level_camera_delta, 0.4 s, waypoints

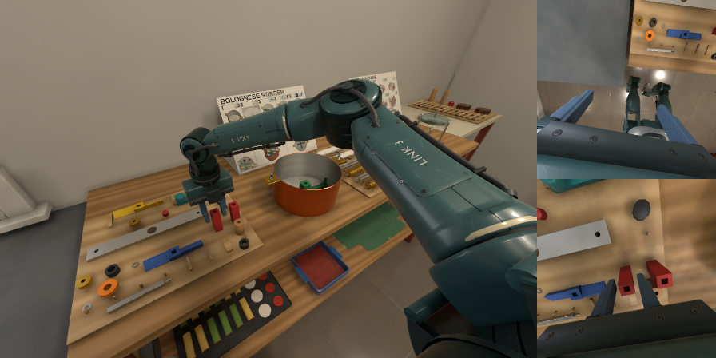R -146 409 399, 1 100 0, 85 -1 52, 36. L -333 166 50, 0 100 0, 91 0 41, 110. Base. Head -24 36. Camera 477, 0 59 81, 100 0 0

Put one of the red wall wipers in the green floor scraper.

R500500500500500500475 B500500500 E499500
